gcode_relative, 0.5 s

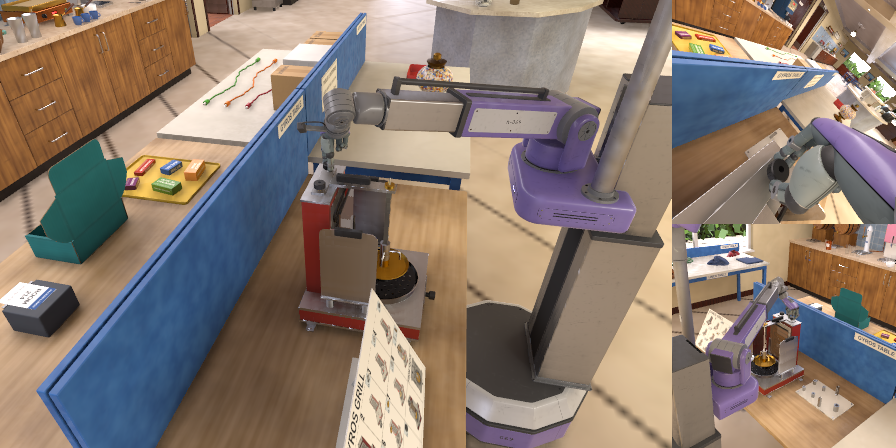R 659 228 420, 1 1 -100, 30 -95 0, 22, tips 13 27 122, 24 63 123, 6 63 122, -8 29 65, -17 31 57. Base. Camera 401 1303 1021, 18 -79 -59, -98 -21 -1

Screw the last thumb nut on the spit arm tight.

G91 G1 X-0.6 Y0.2 Z0.3 A0.0 B0.1 C-7.2 S7.3
M100 (thumb) -4.4 -16.8 6.4
M100 (index) 1.3 8.5 2.0
M100 (middle) -0.1 5.3 2.1
M100 (ring) 0.0 0.3 -1.5
